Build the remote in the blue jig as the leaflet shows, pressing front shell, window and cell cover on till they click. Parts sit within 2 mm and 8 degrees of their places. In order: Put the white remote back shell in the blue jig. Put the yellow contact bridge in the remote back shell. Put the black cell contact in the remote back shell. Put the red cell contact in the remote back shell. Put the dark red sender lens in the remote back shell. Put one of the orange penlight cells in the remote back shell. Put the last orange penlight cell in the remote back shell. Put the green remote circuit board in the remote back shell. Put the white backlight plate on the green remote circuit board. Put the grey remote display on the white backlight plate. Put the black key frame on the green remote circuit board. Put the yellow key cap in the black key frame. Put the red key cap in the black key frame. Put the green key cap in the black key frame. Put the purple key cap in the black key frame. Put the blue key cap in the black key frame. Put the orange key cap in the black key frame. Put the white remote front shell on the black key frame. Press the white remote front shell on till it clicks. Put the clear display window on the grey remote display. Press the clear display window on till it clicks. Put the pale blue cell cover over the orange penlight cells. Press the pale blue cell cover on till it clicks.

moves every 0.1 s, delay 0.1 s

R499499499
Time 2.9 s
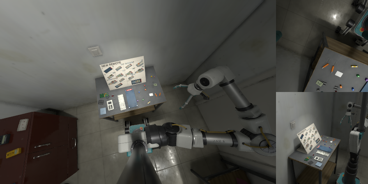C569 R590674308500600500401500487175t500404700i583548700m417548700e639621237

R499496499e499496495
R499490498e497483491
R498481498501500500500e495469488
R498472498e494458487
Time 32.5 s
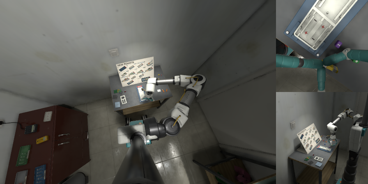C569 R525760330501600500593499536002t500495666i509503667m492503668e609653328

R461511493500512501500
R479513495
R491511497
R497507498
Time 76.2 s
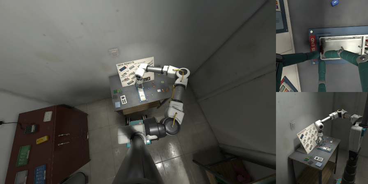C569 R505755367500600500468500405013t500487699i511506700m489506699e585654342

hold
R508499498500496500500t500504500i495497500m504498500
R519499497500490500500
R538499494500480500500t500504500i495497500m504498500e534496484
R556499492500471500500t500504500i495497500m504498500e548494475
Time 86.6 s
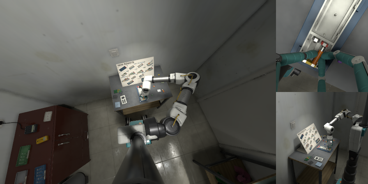C569 R519761336500600499597500522005t500484699i505502700m495502699e601655333

Rt500496501i511508500m489508500
R499496499i508505501m491506501
R500494499i506504501m494504501
R500490499i505503501
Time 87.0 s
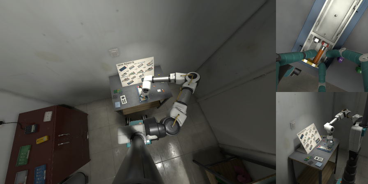C569 R519760336500600499597500522025t500481699i516509699m483510699e601654333

R499485499i502501500m500500501
R499483499i499500500m501499500
R499486499
hold
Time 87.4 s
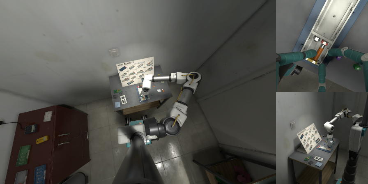C569 R520756336500600499597500522026t500481699i517510699m483510699e602652333

hold
hold
hold
R506499501500506500500t500502500i498498500m502499500
R514499504500513500500t500505500i496497500m504498500
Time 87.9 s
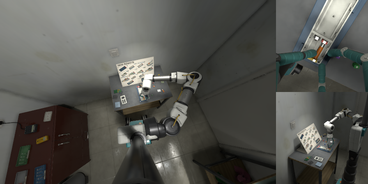C569 R520755336500600499597500522026t500481699i517510699m483510699e602652332

R529499510500527500500i496497500m504498500
R543499515501539499500t500505500i496498500m504498500e539498469
R555499520501549499500t500505500i496498500m504498500
R561499522501555499500t500505500i496498500m504498500
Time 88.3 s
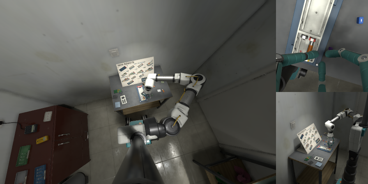C569 R527755339500600499600500499015t500486699i512507699m487507699e610652327

R564500523500558499500t500505500i496498500m504498500
R565500523500559499500t500505500i496498500m504498500
R565500523500559499500t500505500i496498500m504497500e535502455
R565499523501559499500t500504500i496497500m504497500e529501458
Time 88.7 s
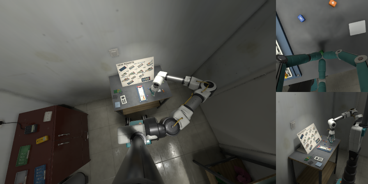C569 R547755347500600499580500441003t500493699i507504699m493505699e623653313

R561499522501556499500i496497500m504497500
R555499520501551499500t500504498i495497498m505497498
R546499516501543499500t500507498i493496497m507496497
R538499513501535499500
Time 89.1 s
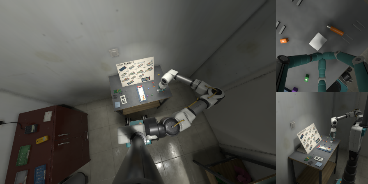C569 R567755354500600500530500405000t500495700i505503700m494503700e631653301

R527498509500525500500
R518499506500517500500
R510499503
R504499501
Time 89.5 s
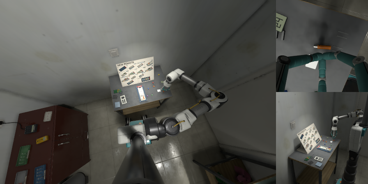C569 R577755358500600500498500400000t500496700i505504700m495504700e634654296

hold
hold
Rt500495499i503501499m486507499
Rm485508499
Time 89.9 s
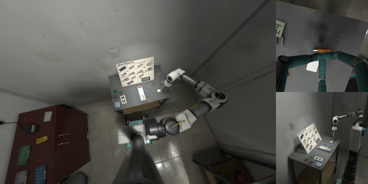C569 R578755359500600500494500400000t500496700i505504700m494504700e634654295

Rt500496500i502500500m486507500
hold
hold
hold
hold
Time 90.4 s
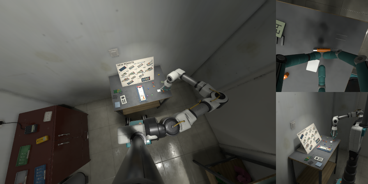C569 R578755359500600500494500400015t500491700i507504700m479512699e634654295

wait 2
R501505500500501500500
R504511502
R506518503
R506520503500501499500
R504519502
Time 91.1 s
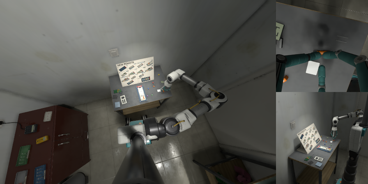C569 R579759359500600500493500400015t500491700i507504700m479512699e634655296

R501516500
R500512499501500500500
R500509499
hold
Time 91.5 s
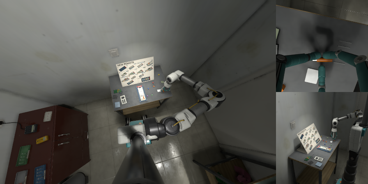C569 R581764360500600500493500400015t500491700i507504700m479512699e633656297

hold
hold
hold
R497499498t500505500i495497500m504498500
R496499497
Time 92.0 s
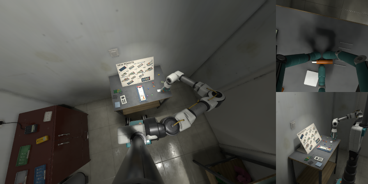C569 R581766360500600500493500400014t500491700i507504700m479512699e633656298

Rt500505500m504498500
R497499498m504498500
Rm504498500
Rm504498500
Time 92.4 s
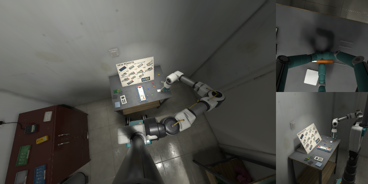C569 R580766360500600500493500400007t500495700i505503700m484509699e633656298

Rt500506498i494496498m503498499
Rt500508497i490495496m506496498
hold
Rt500508497i491494496m506496498
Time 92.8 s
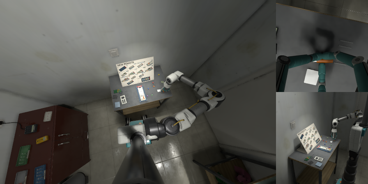C569 R580766360500600500493500400005t500496700i504503700m485508699e633656298

R499498499
R499492499
R499485499
R498475498500499500500e503491495
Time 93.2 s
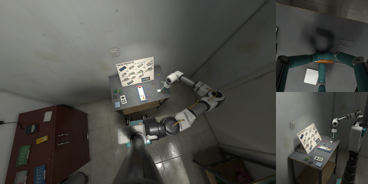C569 R580765360500600500493500400005t500496700i504504700m485508699e633656297

R494470497500495500500e503492494
R482472493500480500500e501491499
R469479488500464500500
R457487484500449500500
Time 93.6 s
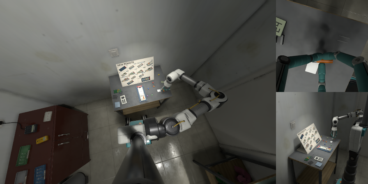C569 R576756358500600500510500401005t500496700i504504700m485508699e633653297

R451493481500442500500
R449497480500438500500
R448498479500437500500e484498526
R447499479500437500500e479498530
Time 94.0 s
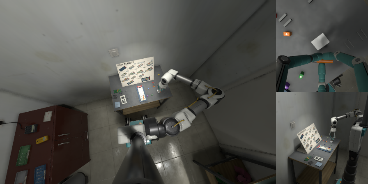C569 R562755353500600500562500422005t500496700i504504700m485508699e630653302

R447499480500437500500e477495532
R447499480500437500500
R448499480500437500500
R448499479500437500500
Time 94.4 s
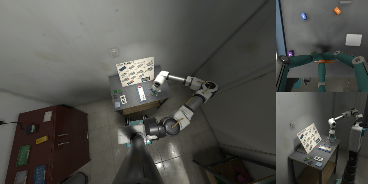C569 R546755347500600500598500481005t500496700i504504700m485508699e623651313

R448499479499437500500
R447499479499436500500e462497535
R448499480500437501500e459496533
R450499481500439501500
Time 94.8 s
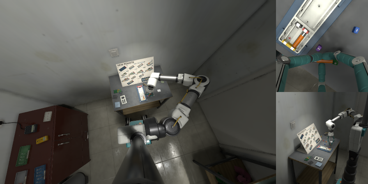C569 R527755340500600500583500556005t500496700i504504700m485508699e608650328

R454499481500444501500
R460501484500452500500
R468503487500461500500
R478507491500474500500
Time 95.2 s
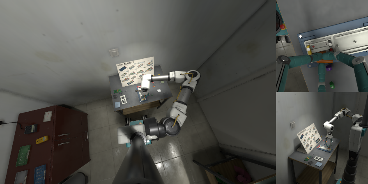C569 R515755336500600500544500590005t500496700i504504700m485508699e599650335

R488509494500485501500
R495507497
hold
R499501499500500500500
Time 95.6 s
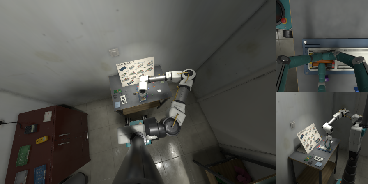C569 R512758334500600500527500596005t500496700i504504700m485508699e594652338

hold
hold
hold
R500501499499498499500
R500502499499497499500
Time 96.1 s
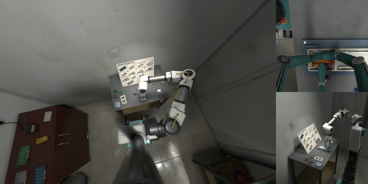C569 R512758334500600500528500596005t500496700i504504700m485508699e594652338

R500505499
R500506499
R499505499
R499504499
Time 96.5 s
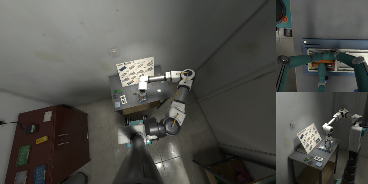C569 R512759334501600499525501597005t500496700i504504700m485508699e593653338

hold
R499502499
hold
hold
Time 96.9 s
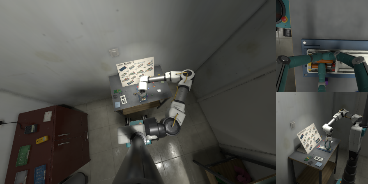C569 R512761334501600499525501597005t500496700i504504700m485508699e593653338

hold
hold
hold
R500498499t500504498i494495497m505497498
R500497499t500495499i502500498m502499499
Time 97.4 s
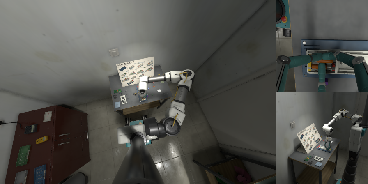C569 R512761334501600499525501597005t500496700i504504700m485508699e593654338

Rt500487500i510505499m499501500
R499497499t500487500i511506500
R499496499i509505501
R499494498t500493501
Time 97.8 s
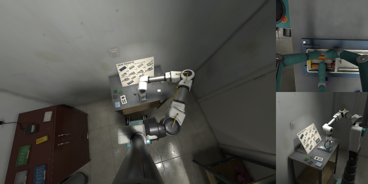C569 R512760334501600499525501597017t500487699i512507699m485509699e593653338

R499490498i504502500
R500486500t500499500i501501500
R501483501t500501500e508489496
R503484503e509490495
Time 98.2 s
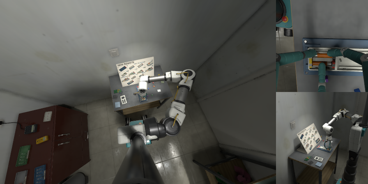C569 R512758334501600499525501597025t500480700i517510699m484509699e593652338

R504487504e508491495
R503492503
hold
hold
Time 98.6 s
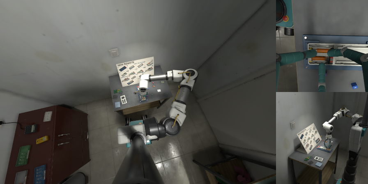C569 R513754335500600499525501597024t500481700i517510699m484509699e595649337

hold
hold
hold
hold
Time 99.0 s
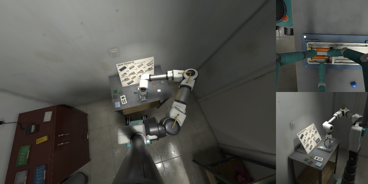C569 R513754336501600499525501597024t500481700i517510699m484509699e595649337

hold
hold
hold
hold
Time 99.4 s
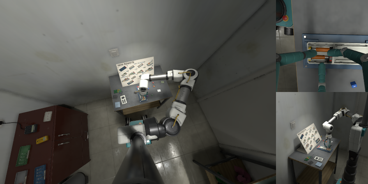C569 R513754336501600499525501597024t500481700i517510699m484509699e595649337

hold
hold
hold
hold
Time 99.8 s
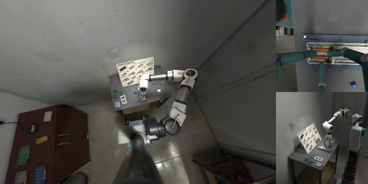C569 R513754336501600499525501597024t500481700i517510699m484509699e595649337

hold
hold
hold
Rt500499500m499501500
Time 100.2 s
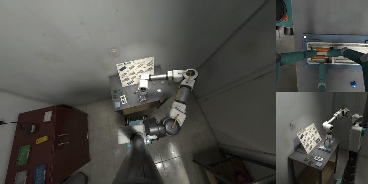C569 R513754336501600499525501597024t500481700i517510699m484509699e595649337

Rt500489503i509505503m490506503
Rt500464506i531518506m468518506
Rt500442503i552530503m448530503
Rt500441496i553530496m447530496
Rt500462494i534519494m466520494
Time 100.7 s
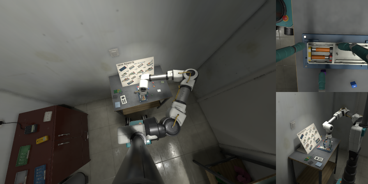C569 R513754336501600499525501597103t500441706i549529706m451529706e595649337

Rt500484496
hold
Ri501501499
R498499499t500503500i498499500m502499500
R492499500500498500500t500509500i493496500m507496500
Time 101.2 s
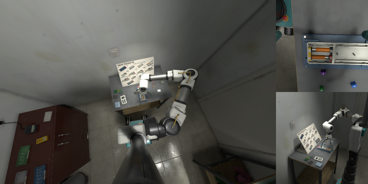C569 R513754336501600499525501597175t500404700i583548700m417548700e595649337

R482499503500497500500t500511500i490494500m510494500
R465499507500494500500t500511499i491495499m509495499
R449500510500491500500t500511499i491495499m509495499
R435501513500488500500t500512500i490495500m509495500
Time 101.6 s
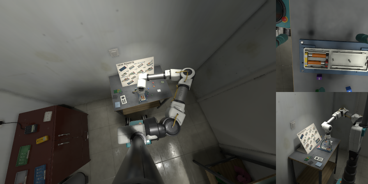C569 R507754337501600499521501598151t500418699i571541700m429541700e590649339

R427501514500487500500t500513500i489494500m510494500e434507522
R423500515501487501500t500513500i489494500m510494500e430507518
R422500515501486501500t500513500i490494500m510494500e430507514
R422501515501486501500t500513500i489494500m510494500e430508510
